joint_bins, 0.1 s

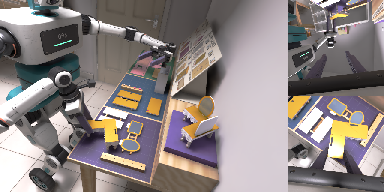R joints 47 47 -51 134 -119 96 34, 389 -142 872, 27 20 -94, 60 -80 0, 53. L joints 72 54 -71 67 -11 93 89, 478 195 1085, -23 -97 0, 97 -23 0, 70. Torso joints 327. Base. Camera 734 -554 1441, -24 77 -59, 91 40 15

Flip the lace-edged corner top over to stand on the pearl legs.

126 128 127 127 125 126 127 85 128 128 128 128 128 128 128 139 128 128 128 128
